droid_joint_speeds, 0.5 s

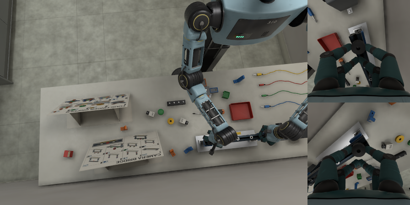R joints 34 5 -27 72 19 -100 148, 526 -132 211, 0 0 -100, -56 -83 0, 24, tips 19 -20 131, 19 20 131, -19 5 130, -19 -5 130. L joints 62 28 -81 72 67 -78 -153, 529 151 210, 0 0 -100, 95 -30 0, 24, tips 19 19 130, 19 -21 131, -19 -5 130, -19 5 130. Torso joints 932. Base. Camera 565 -458 1315, -23 3 -97, 9 100 1

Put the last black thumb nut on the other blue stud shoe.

[-0.01, 0.01, 0.00, 0.02, 0.00, 0.00, 0.00, 0.66, 0.000, -0.048, 0.009, -0.002, 0.067, 0.019, 0.000, 0.067, 0.024, 0.000, -0.065, 0.024, 0.00, 0.00, 0.00, 0.01, 0.00, 0.00, 0.00, 0.66, 0.000, 0.046, 0.011, 0.000, -0.064, 0.017, 0.000, -0.065, 0.023, 0.000, 0.065, 0.024, 0.000, 0.000, 0.000, 0.000]
